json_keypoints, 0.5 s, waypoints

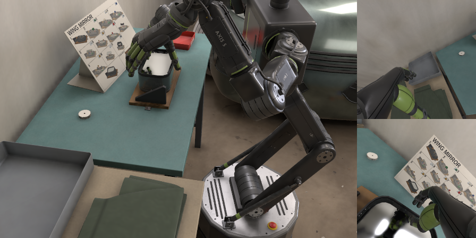R 504 -237 949, -2 -1 -100, 97 -26 -1, 28, tips 15 25 124, 23 68 125, 6 69 125, -10 40 66, -22 39 59. L 459 382 1273, 0 0 -100, -100 0 0, 96, tips 15 12 123, 21 -106 124, 4 -106 125, -13 -107 122, -28 -104 102. Base. Camera 467 1227 1791, -7 -77 -63, -100 8 1
{"right": {"points": [506.5, -235.4, 1068.6, 481.2, -230.5, 949.0, 527.7, -242.9, 948.3], "thumb": [15.0, 25.5, 124.1], "index": [23.4, 68.4, 125.0], "middle": [6.0, 68.7, 125.0], "ring": [-10.3, 40.2, 65.9], "little": [-21.7, 38.7, 59.2]}, "left": {"points": [459.2, 382.5, 1392.6, 400.9, 382.3, 1272.7, 516.9, 382.3, 1272.5], "thumb": [15.1, 12.0, 123.1], "index": [21.1, -105.7, 124.2], "middle": [4.0, -106.2, 125.3], "ring": [-12.5, -106.9, 121.5], "little": [-28.1, -104.4, 102.2]}, "base": [0.0, 0.0, 0.000]}

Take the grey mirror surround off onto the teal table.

{"right": {"points": [505.5, -235.2, 1047.3, 480.2, -230.2, 927.7, 526.7, -242.6, 927.0], "thumb": [15.1, 25.0, 124.1], "index": [23.4, 68.6, 125.1], "middle": [5.9, 68.8, 125.0], "ring": [-10.4, 40.4, 66.4], "little": [-21.5, 38.7, 59.2]}, "left": {"points": [458.6, 382.6, 1392.7, 400.5, 382.5, 1272.8, 516.5, 382.5, 1272.6]}}
